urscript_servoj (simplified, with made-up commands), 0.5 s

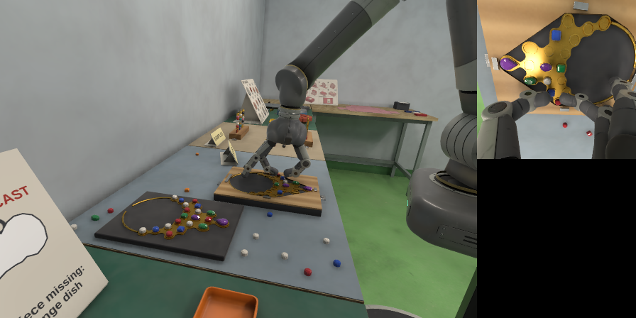R joints -30 15 -26 124 -1 47 -37, 495 56 836, 5 2 -100, 93 38 5, 14, tips 0 -22 158, 30 103 172, 0 15 161, -30 106 172. Torso joints 625. Base. Camera 217 746 1134, 50 -80 -33, -84 -54 5
servoj([-0.5258, 0.2672, -0.4453, 2.1574, -0.0200, 0.8194, -0.6482])
rq_move(231)
set_thumb([0.000, -0.022, 0.158])
set_index([0.030, 0.103, 0.172])
set_middle([0.000, 0.015, 0.161])
set_ring([-0.030, 0.106, 0.172])
set_torso([0.625])
set_base([0.000, 0.000, 0.0000])

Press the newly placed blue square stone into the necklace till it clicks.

servoj([-0.5200, 0.3378, -0.4340, 2.0989, -0.0301, 0.8733, -0.6548])
rq_move(232)
set_thumb([0.000, -0.020, 0.158])
set_index([0.030, 0.124, 0.158])
set_middle([0.000, 0.017, 0.160])
set_ring([-0.030, 0.118, 0.163])
set_base([0.000, 0.000, -0.0003])
